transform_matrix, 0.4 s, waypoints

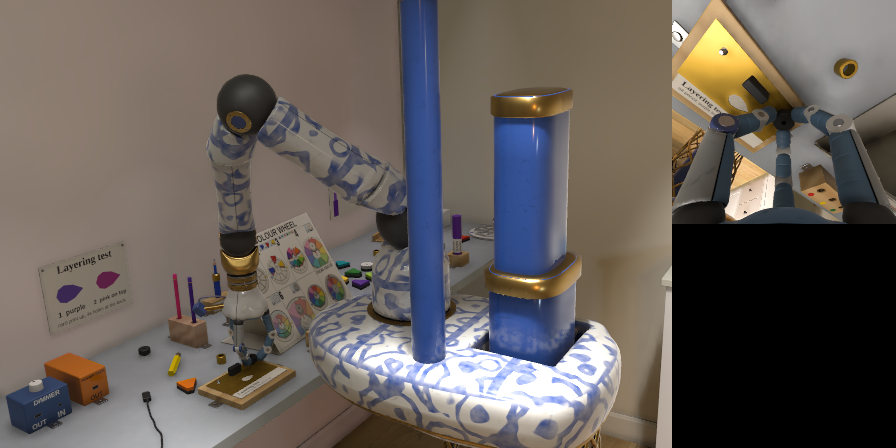R 389 92 38, 0 0 -100, 37 -93 0, 20, tips 0 -18 146, 15 9 146, -17 9 146. Base. Camera -543 996 644, 59 -77 -26, -80 -59 -6
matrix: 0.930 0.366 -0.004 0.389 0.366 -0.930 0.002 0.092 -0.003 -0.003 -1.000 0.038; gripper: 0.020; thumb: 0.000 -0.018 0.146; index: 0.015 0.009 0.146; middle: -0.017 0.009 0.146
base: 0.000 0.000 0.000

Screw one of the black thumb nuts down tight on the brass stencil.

matrix: 0.891 -0.455 0.001 0.390 -0.455 -0.891 -0.004 0.093 0.003 0.003 -1.000 0.036; gripper: 0.006; thumb: 0.000 -0.008 0.141; index: 0.003 0.002 0.140; middle: -0.004 0.001 0.140
